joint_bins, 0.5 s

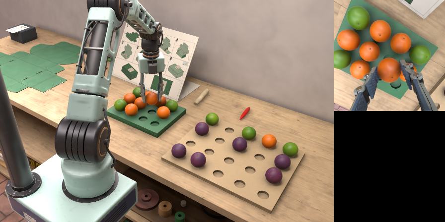R joints -24 39 -7 88 6 53 -29, 552 181 103, -1 0 -100, 70 -71 -1, 51. Torso joints 354. Base. Camera -401 -537 842, 69 46 -56, 56 -83 0

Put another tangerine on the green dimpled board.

129 141 130 130 129 113 128 88 128 128 128 128
